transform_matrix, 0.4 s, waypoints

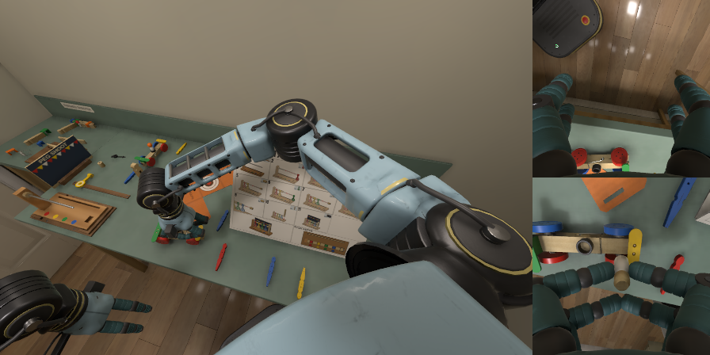R 439 24 78, 0 1 -100, -52 -86 -1, 10, tips 19 -12 109, 19 13 109, -19 6 108, -19 -6 108. L 330 228 78, 1 0 -100, 58 82 1, 105, tips 19 63 131, 19 -59 133, -19 -63 131, -19 64 131. Base. Head -32 50. Camera 115 -48 618, 55 -34 -77, -53 -85 0
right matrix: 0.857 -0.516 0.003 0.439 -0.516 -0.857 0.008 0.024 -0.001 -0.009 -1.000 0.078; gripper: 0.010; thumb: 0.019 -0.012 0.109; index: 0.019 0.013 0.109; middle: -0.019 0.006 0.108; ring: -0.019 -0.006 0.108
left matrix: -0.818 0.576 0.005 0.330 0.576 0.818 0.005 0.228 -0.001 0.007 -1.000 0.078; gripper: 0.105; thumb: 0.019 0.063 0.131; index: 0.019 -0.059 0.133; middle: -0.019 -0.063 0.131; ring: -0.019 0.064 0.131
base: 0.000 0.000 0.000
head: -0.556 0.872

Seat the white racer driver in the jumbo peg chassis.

right matrix: 0.857 -0.516 0.000 0.442 -0.516 -0.857 -0.001 0.032 0.001 0.000 -1.000 0.076; gripper: 0.000; thumb: 0.019 -0.010 0.107; index: 0.019 0.009 0.106; middle: -0.019 0.004 0.106; ring: -0.019 -0.004 0.106
left matrix: -0.818 0.575 0.002 0.332 0.575 0.818 -0.004 0.236 -0.004 -0.002 -1.000 0.075; index: 0.019 -0.059 0.132
base: 0.022 0.053 -0.036
head: -0.555 0.873
